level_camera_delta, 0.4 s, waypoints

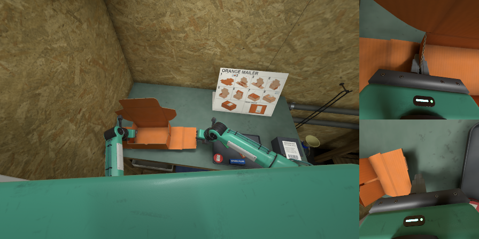R 117 810 364, -35 92 19, 93 37 -7, 0. L -297 827 425, 19 85 50, 98 -14 -14, 3. Base. Head -3 58. Camera 852, 0 84 53, 100 0 0

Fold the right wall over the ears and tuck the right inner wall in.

R463448504502501501537 L503508500502499509498 B500500500 E500500
